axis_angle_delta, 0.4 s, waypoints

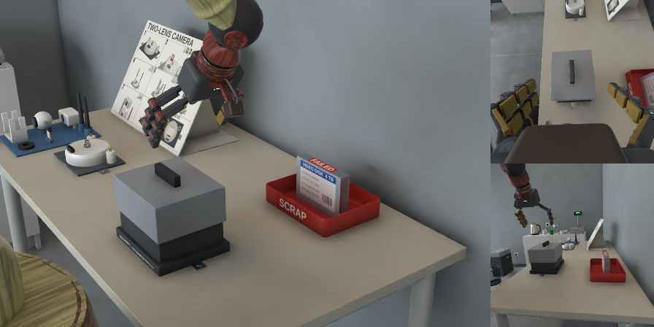R 525 86 273, 13 57 -81, 97 -25 -2, 132. Camera -270 -753 728, 68 60 -41, 65 -76 -2

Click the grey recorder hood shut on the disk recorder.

done
